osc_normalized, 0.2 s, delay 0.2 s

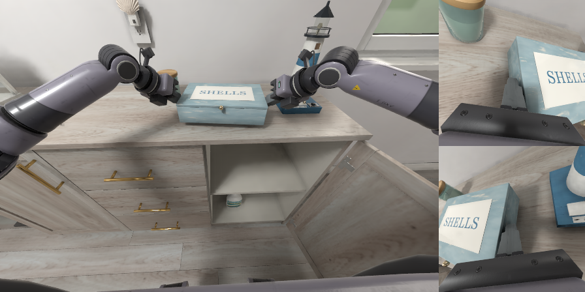R 594 -179 918, 64 36 -68, 18 -93 -32, 0. L 624 110 915, 59 -41 -70, -33 -91 26, 0. Camera 142 -4 1147, 73 -3 -68, -4 -100 0

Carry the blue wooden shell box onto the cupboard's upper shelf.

[0.004, 0.001, 0.005, 0.000, 0.000, 0.000, 1.00, 0.000, 0.000, 0.000, 0.000, 0.000, 0.000, 1.00]
